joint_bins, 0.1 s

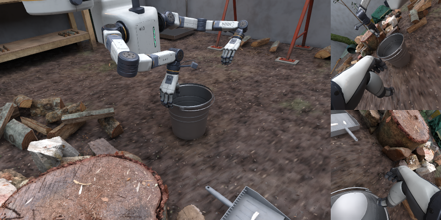R joints 78 27 -98 117 72 -104 167, 334 -73 311, -10 27 -96, 22 -93 -28, 67, tips 15 6 125, 21 87 125, 4 88 125, -13 88 122, -27 90 109. L joints 26 73 -19 64 114 -103 -104, 336 420 359, -1 -11 -99, 0 99 -11, 60, tips 14 -9 124, 21 -84 125, 4 -85 126, -12 -85 122, -28 -87 109. Torso joints 20. Camera 955 -737 849, -60 58 -55, 72 69 -7

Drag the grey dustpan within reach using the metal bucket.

119 127 135 129 122 122 131 177 128 128 128 128 128 128 128 128 128 128 128 128 128 128 128 128 128 128 128 128 128 128 160 128 128 128 128 128 128 128 128 128 128 128 128 128 128 128 129
